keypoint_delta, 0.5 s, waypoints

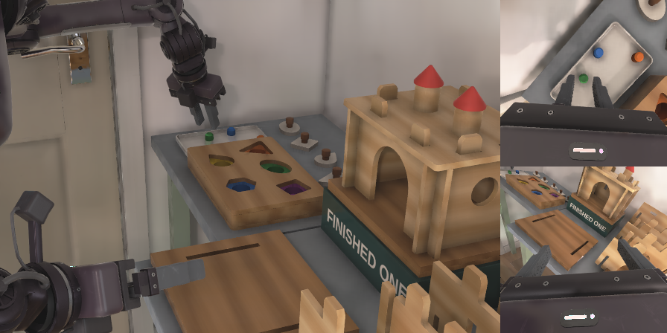R -98 442 644, 62 30 73, 77 -43 -48, 110. L -84 578 1426, 21 92 34, 85 0 -53, 29. Base. Camera 629, 1 43 90, 100 -1 0

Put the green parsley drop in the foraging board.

R500500500500500500500500500 L504526507498499500506499496 B500500500
